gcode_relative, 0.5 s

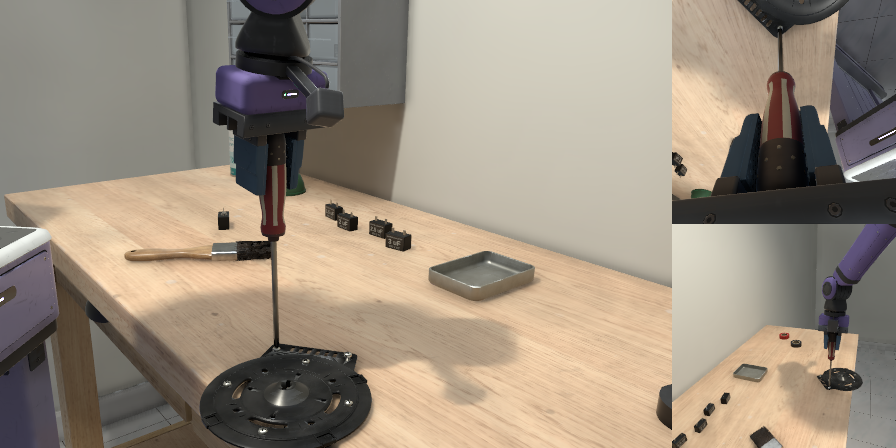R 692 101 196, -11 11 -99, -66 -75 -1, 28. Camera 836 -495 331, -12 95 -29, 99 13 1

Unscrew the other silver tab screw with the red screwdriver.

G91 G1 X-0.6 Y-1.9 Z-0.2 A-0.2 B0.1 C16.3 S17.6
